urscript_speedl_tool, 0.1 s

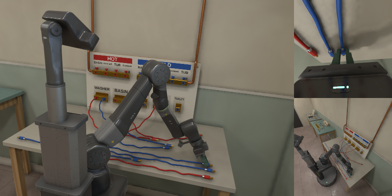R 363 709 1007, 49 86 -11, 22 0 98, 16. Base. Camera 1531, 2 34 94, 100 -6 0

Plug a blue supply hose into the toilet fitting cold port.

speedl(in_tool([-0.070, 0.013, -0.141, -0.11, 0.01, -0.20]), a=5)
rq_move(255)
set_base([0.000, 0.000, 0.00])
